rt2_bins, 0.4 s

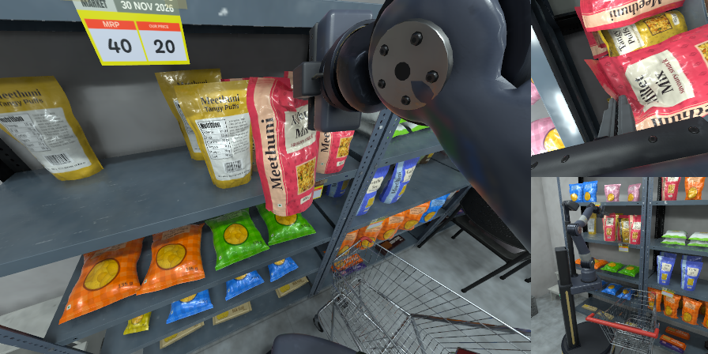R 350 185 1548, 88 37 -31, -28 -13 -95, 2. Base. Head 13 38. Camera 24 174 1613, 77 18 -61, 23 -97 0

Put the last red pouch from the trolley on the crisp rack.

0 128 128 128 128 128 128 255 128 128 128 128 128
